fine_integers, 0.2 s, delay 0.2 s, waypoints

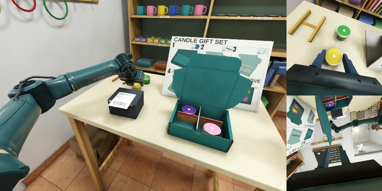R 577 -156 240, 0 100 -8, -100 0 -2, 30. L 675 336 45, 67 9 -74, 14 -99 0, 53. Base. Head 25 32. Camera 111 37 369, 77 35 -53, 42 -91 0
57674,-15594,24027,-12729,12544,11598,2968,67454,33556,4508,-28751,-1985,-11166,5312,0,0,0,4299,5622

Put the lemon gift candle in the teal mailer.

57664,-15547,24037,-12729,12545,11598,2968,67201,33125,7346,-28755,-1990,-11169,4312,-3,22,-2,4297,5623
